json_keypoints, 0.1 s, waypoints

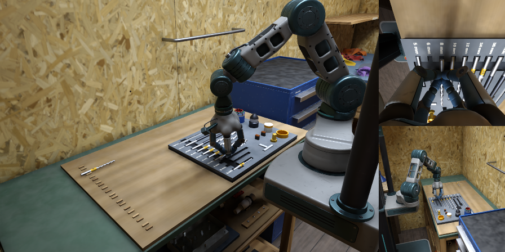R 369 69 67, 0 -16 -99, 70 -70 11, 5, tips 0 -12 155, 11 0 155, 0 12 156, -13 0 156. Base. Camera -178 757 567, 67 -62 -42, -69 -73 -3
{"arm": {"points": [369.3, 89.1, 185.7, 360.1, 78.3, 65.9, 378.0, 60.5, 68.8], "thumb": [0.0, -12.3, 155.3], "index": [11.5, 0.0, 155.4], "middle": [0.0, 12.1, 155.9], "ring": [-12.7, 0.0, 155.6]}, "base": [0.0, 0.0, 0.000]}

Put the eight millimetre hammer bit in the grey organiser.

{"arm": {"points": [370.5, 89.7, 179.6, 363.1, 76.9, 60.1, 377.2, 62.9, 62.4], "thumb": [0.0, 4.7, 144.4], "index": [-15.0, 0.0, 137.0], "middle": [0.0, -15.9, 135.9], "ring": [13.8, 0.0, 137.1]}, "base": [0.1, 0.0, 0.000]}
